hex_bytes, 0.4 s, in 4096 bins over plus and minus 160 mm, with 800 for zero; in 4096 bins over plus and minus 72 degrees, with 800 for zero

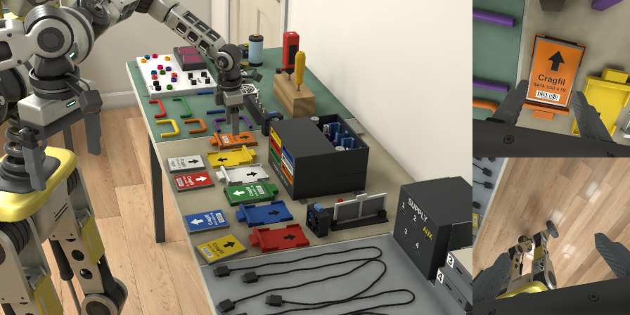R -251 518 866, 0 100 0, -51 0 -86, 110. L -3 877 1684, 6 100 2, 24 0 -97, 59. Base. Camera 931, 0 50 86, 100 -1 0

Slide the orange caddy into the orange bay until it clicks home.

8008008008008008000005058007B98069867FE972800800800
